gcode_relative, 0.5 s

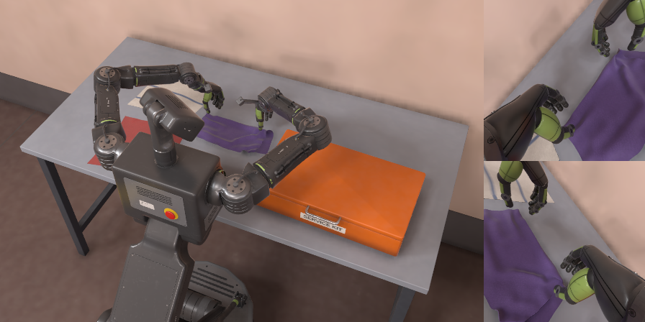R 564 -71 62, -11 1 -99, 88 46 -9, 36, tips 15 21 124, 21 73 125, 4 72 125, -13 73 121, -27 75 110. L 572 135 62, -13 -5 -99, -91 41 10, 37, tips 15 -21 124, 21 -72 125, 4 -73 126, -13 -72 121, -28 -75 109. Base. Camera -876 -674 1562, 61 29 -74, 41 -91 -2

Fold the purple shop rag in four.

T1 G91 G1 X-15.2 Y1.3 Z8.4 A0.1 B-2.5 C18.4 S36.1
T2 G91 G1 X-1.3 Y-2.8 Z7.6 A-2.2 B-0.8 C-19.1 S37.4
